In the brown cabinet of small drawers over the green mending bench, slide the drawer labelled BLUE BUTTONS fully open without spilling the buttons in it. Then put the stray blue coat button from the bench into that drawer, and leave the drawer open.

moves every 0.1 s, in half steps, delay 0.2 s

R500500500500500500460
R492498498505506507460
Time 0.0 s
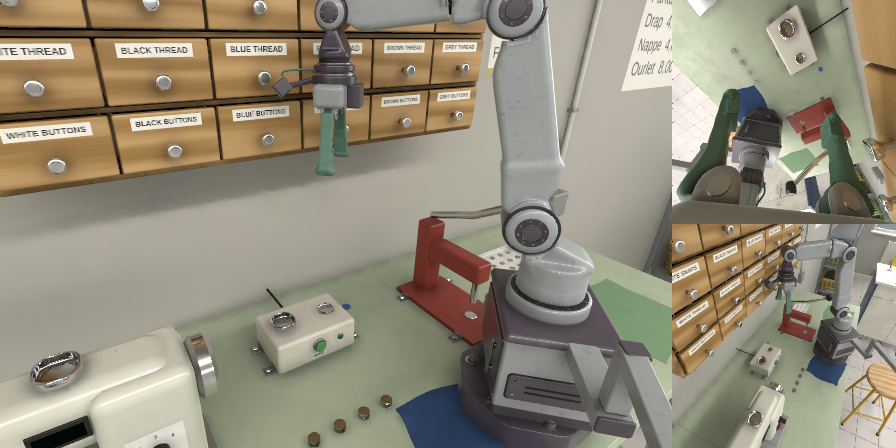C525 R497546418499600500522500598100

R481494496510516515460
R476490492514522520461
R473490492515524521500
R471490493515526521500
R474490494516524520500
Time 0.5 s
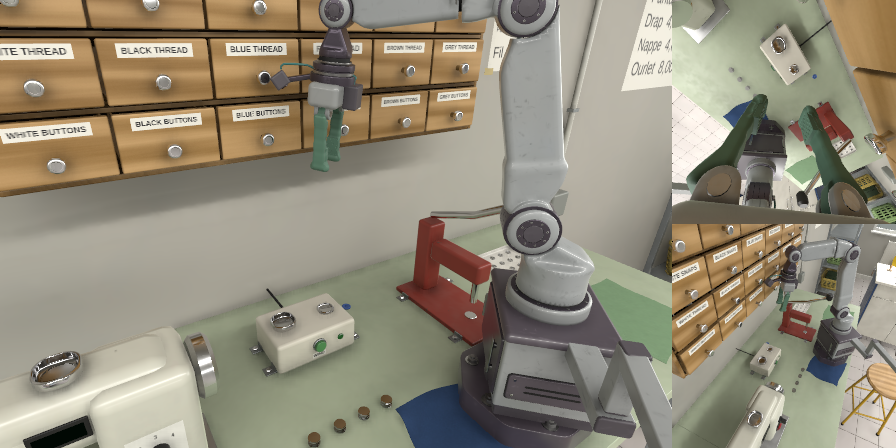C525 R493545417488599509534496594041

R474488494516524520500
R472490495515524521500
R472490495515524521500
R474488494516524523500
R474488494516524523500
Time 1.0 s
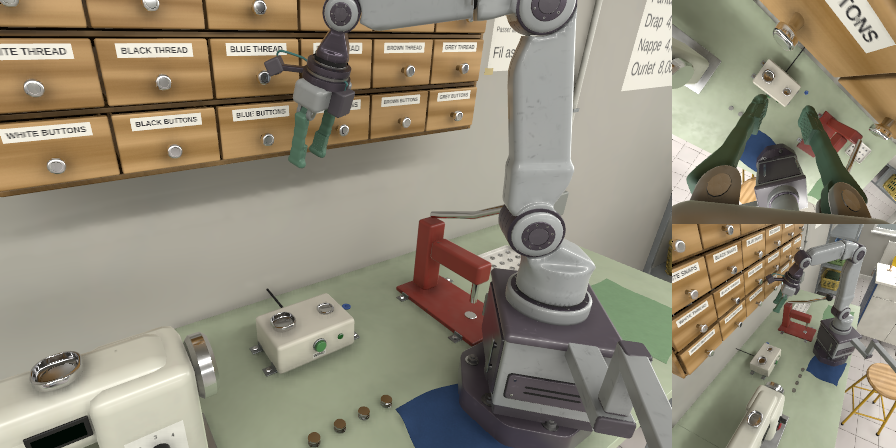C525 R485542415473592527557492582041

R474488494515524521500
R474490494516524520500
R474490494516524520500
R474490494515524521500
R477488494515524521500
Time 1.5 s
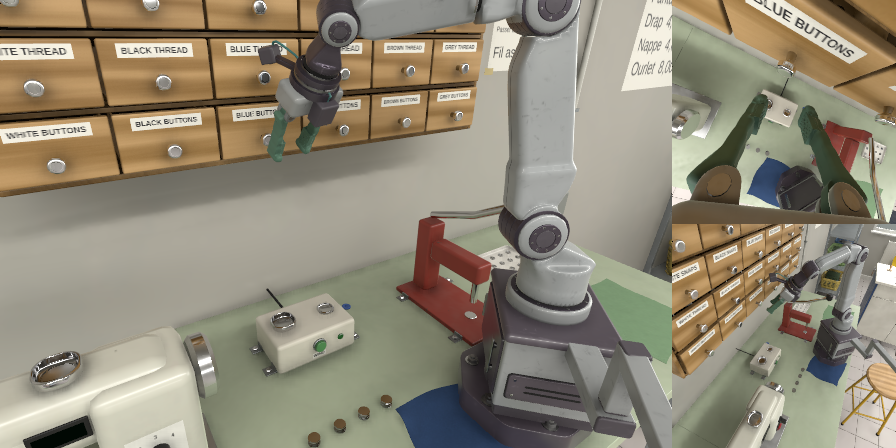C525 R478539413464580548575494566041

R482490495511518517500
hold
hold
R498500504
R489502522
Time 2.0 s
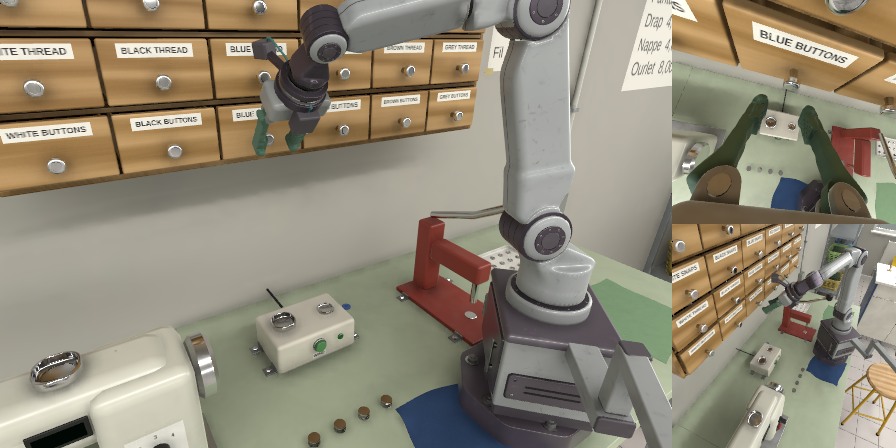C525 R474537412462571560584500554041

R480502542
R479502543
R481502532
R490500517
hold
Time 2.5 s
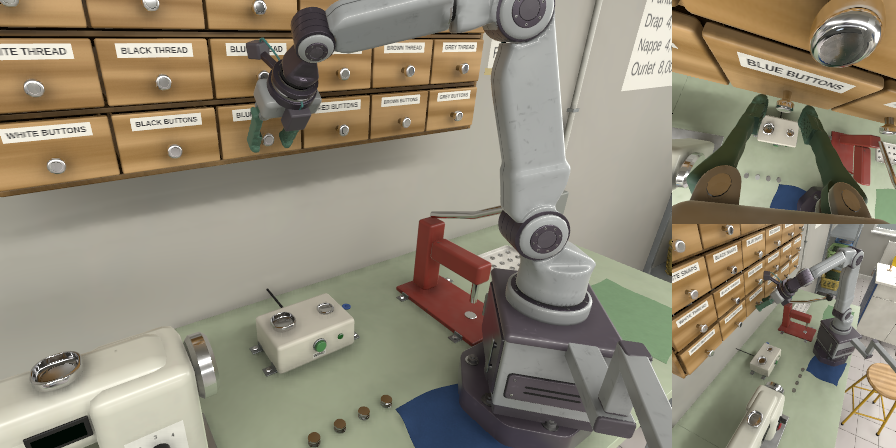C525 R470537420462571560584500554041

hold
R500500500500500500460
hold
hold
hold
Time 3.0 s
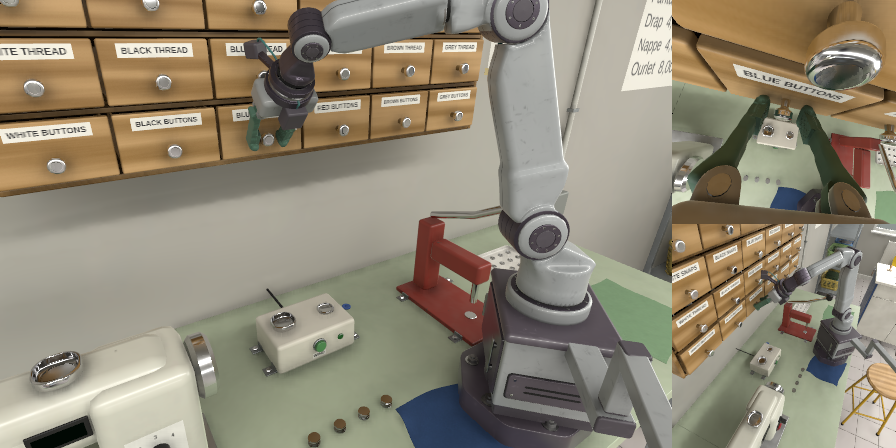C525 R469537421462571560584500554029

R502500499
R506500491
R514500481
R520500469
R526500460500500500500
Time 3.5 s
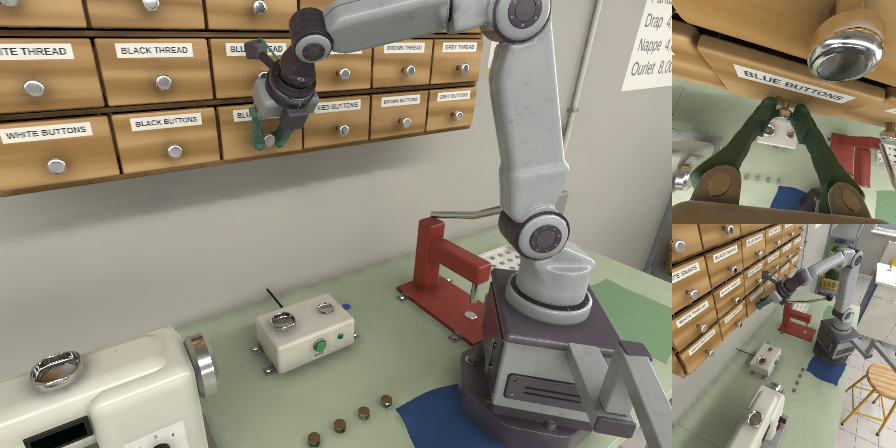C525 R470537420462571560584500554021

R530500455
R532500451
R534500450
R532500451
R528498459
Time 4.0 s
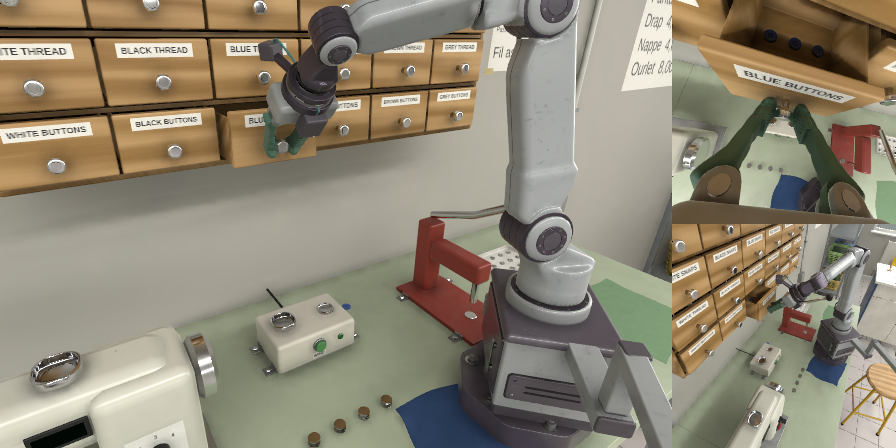C525 R477537408462570560584500554021

R522498465
R516498474
R514498481
R512498485
R510498486
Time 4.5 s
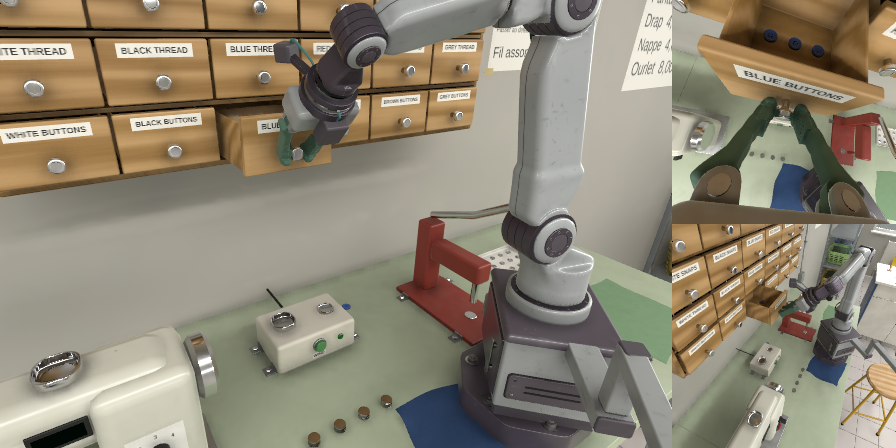C525 R483537398462571560584500554021

R507498493
hold
hold
R504498495500500500519
hold
hold
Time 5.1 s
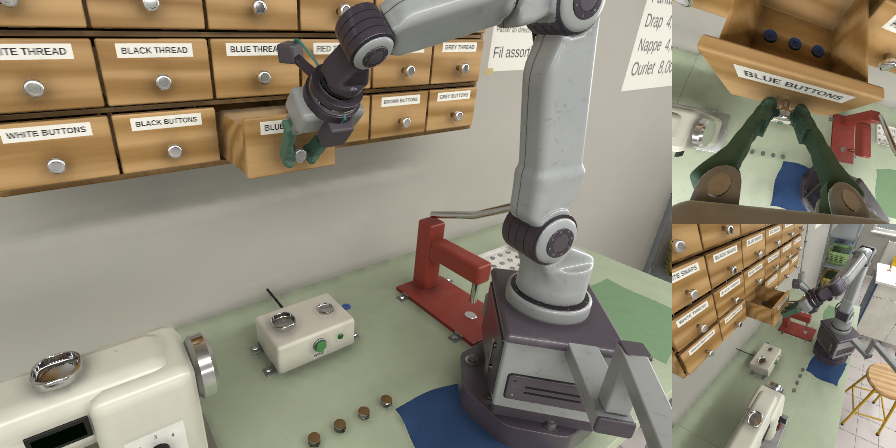C525 R484537397462571560584500554021

hold
R510506490499500498500
R528516474501500497500
R541536479503502493500
R544564508504504485500
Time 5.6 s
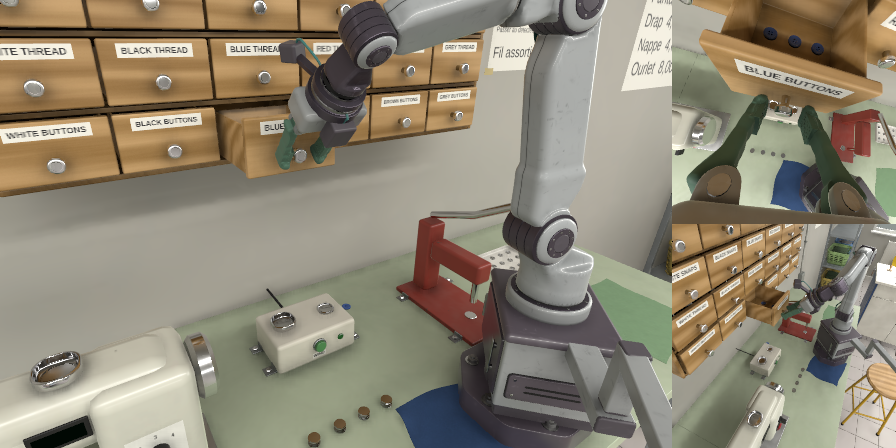C525 R486537395462571560584500554040

R544582533505504482500
R545588542505504479500
R544588543507504478500
R540588545506506477500
R535586548506506477500
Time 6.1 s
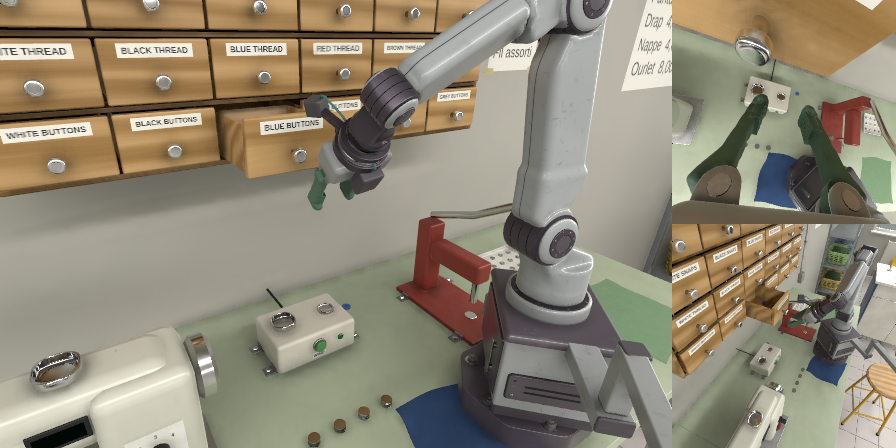C525 R498555398473572564585487551040

R529584553506506477500
R521584556499506484500
R515586558487508495500
R512584560479508505500
R507582563478508507500
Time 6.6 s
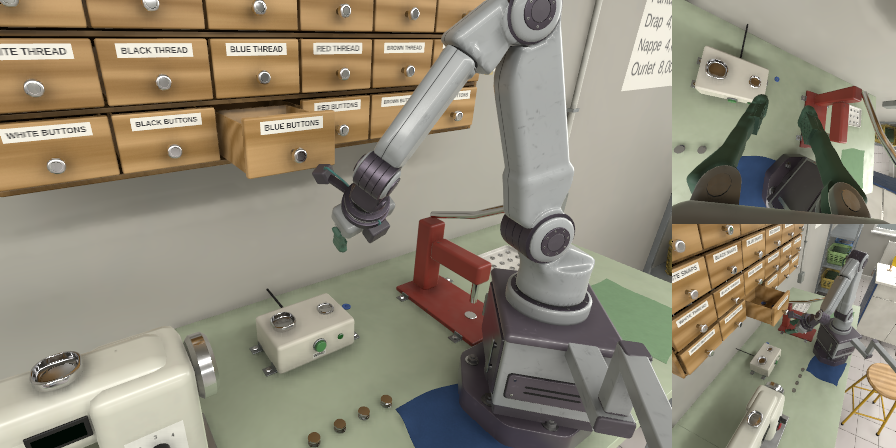C525 R506579413491573568583468545040

R502580564477508506500
R498580564477506506500
R496578565478506507500
R493576568481506508500
R491576569483506507500
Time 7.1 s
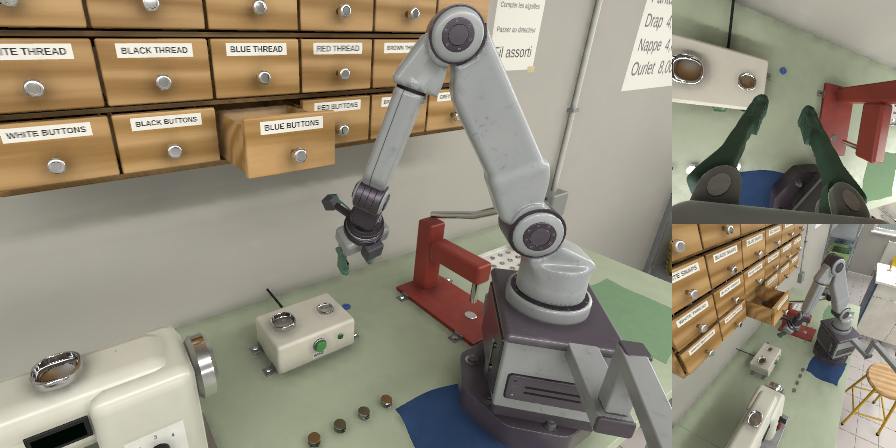C525 R508602430493585553587480544040

R490576570480506506500
R487572569481506508500
R487568569481508508500
R487558559483506507500
R490542546489504505500
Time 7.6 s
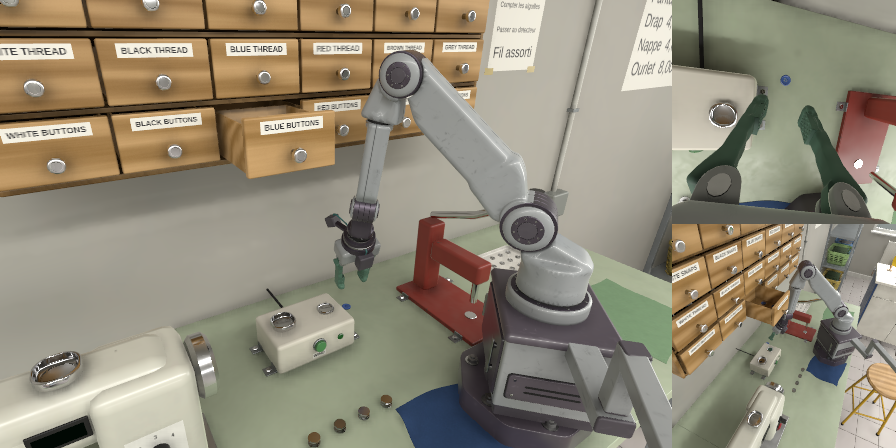C525 R506624449491593536591493541040

R492524527493502505500
hold
R498500504500500500500
hold
hold
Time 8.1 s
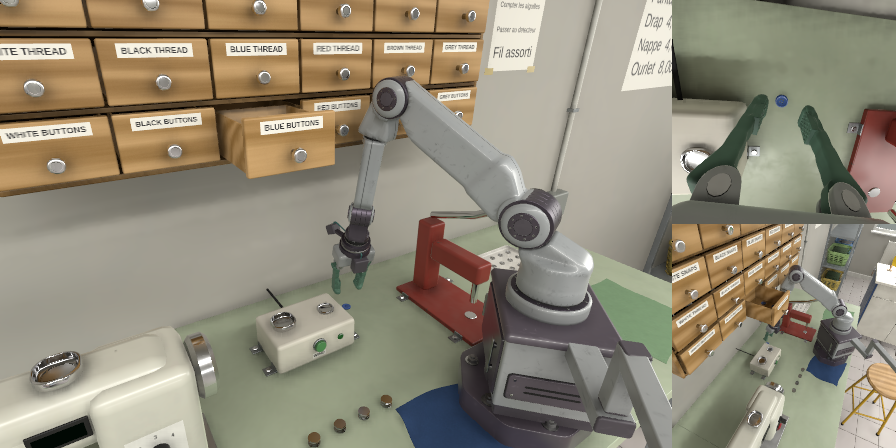C525 R505634459489596527593500538040

hold
R496526505500494500494
R495552506499488498500
R496554505497490499500
R496544505498492501500
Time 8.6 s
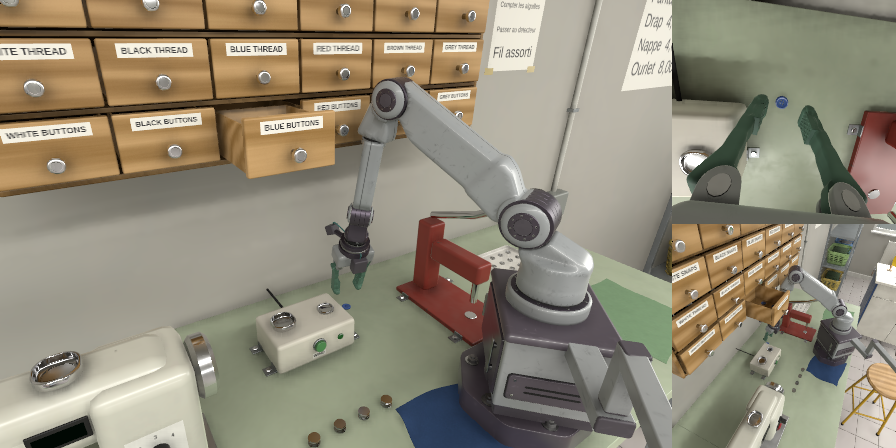C525 R504636459489596526592500540037

R498534504
R498526501
R500514500
R500500500
hold
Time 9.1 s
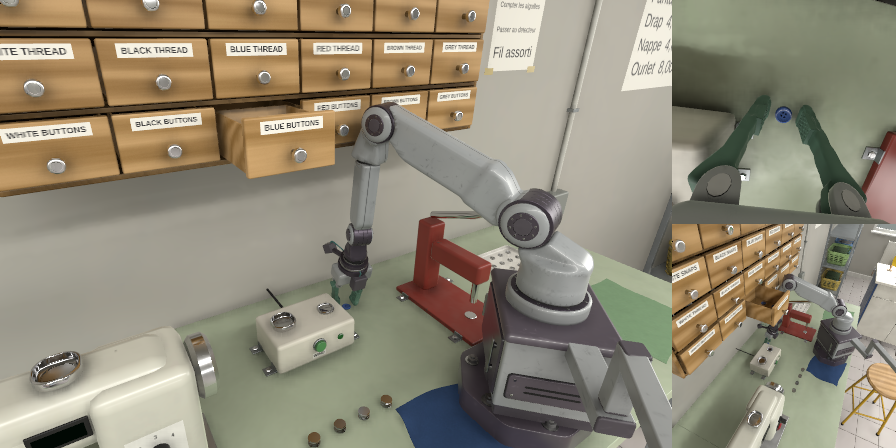C525 R504648460487596525589500545034

hold
hold
hold
R499504503499500498500
R499508503496500498483
hold
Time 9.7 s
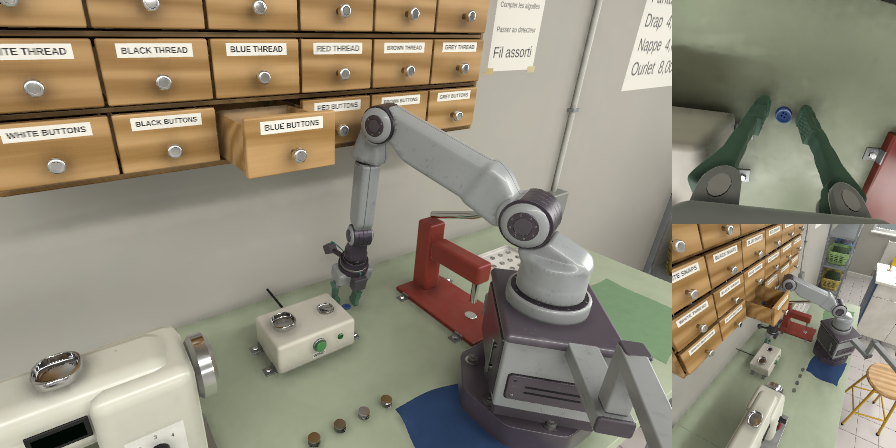C525 R503648460487596525589500545034

hold
R501506502
R501504502
R502494499502500499497
R503480498503500501500
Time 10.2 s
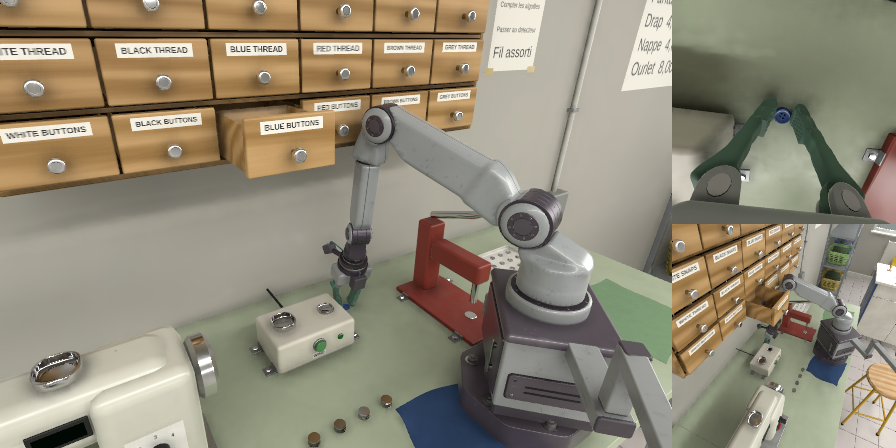C525 R503648461488597523589500545019

R504462495
R504450495503500501500
R503448493
R503454493
R502474496500500500500
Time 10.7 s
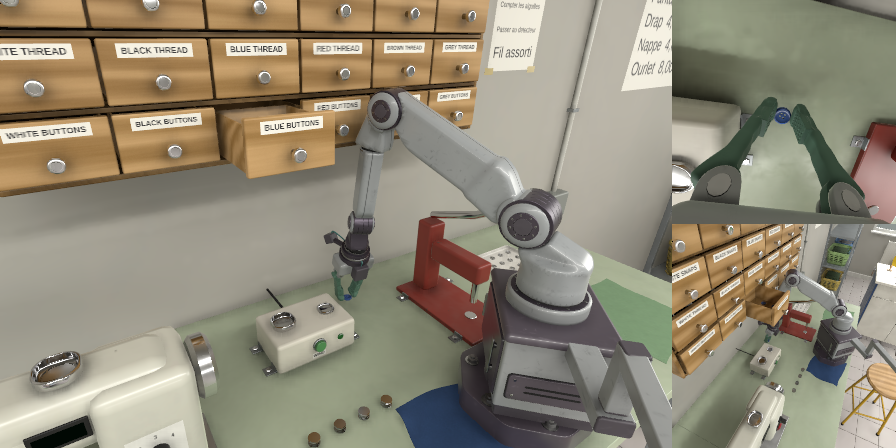C525 R504639460488596525589500545019

hold
hold
R502472492507498500500
R506438484514496500500
R507414478519496499500
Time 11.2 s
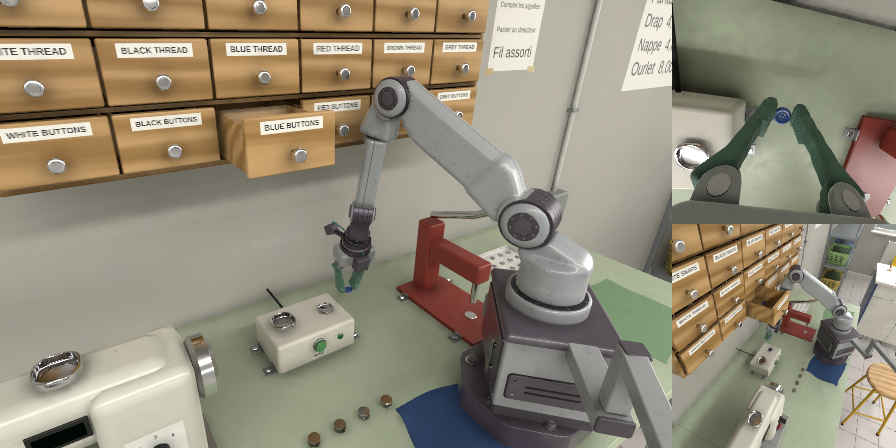C525 R505634459488596526589500545019

R506404474522494500500
R507398471523494499500
R508396473523494499500
R508396473523494499500
R508396473522494497500
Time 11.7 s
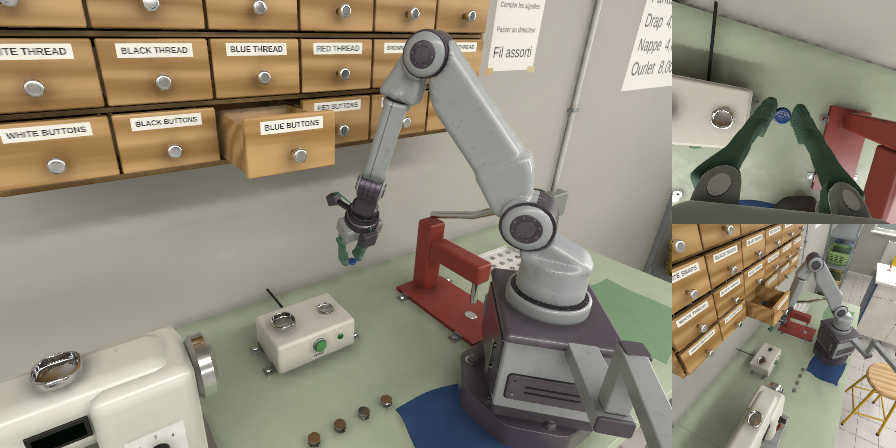C525 R506608452485589543587491549019

R508396473522492497500
R508396473523492499500
R508396473517496500500
R505398472508498504500
R505398472499500506500
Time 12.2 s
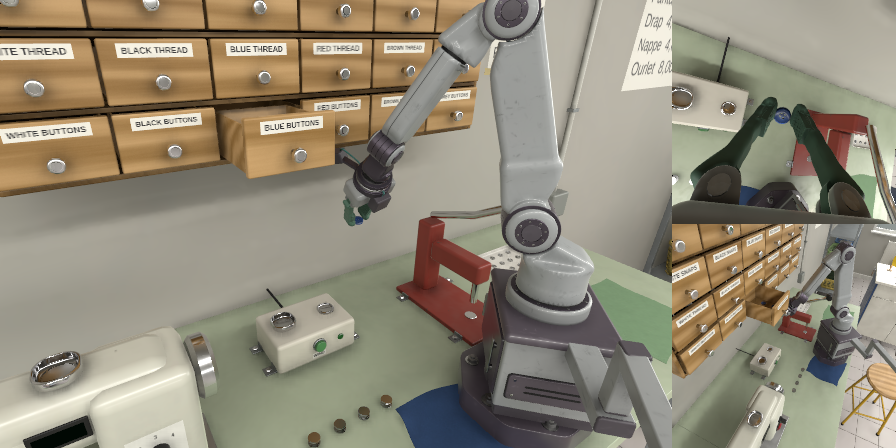C525 R509579444482578560583479551019

R505396472495502506500
R504396471493502507500
R504396471493502507500
R504396471493500507500
R503396472493500507500
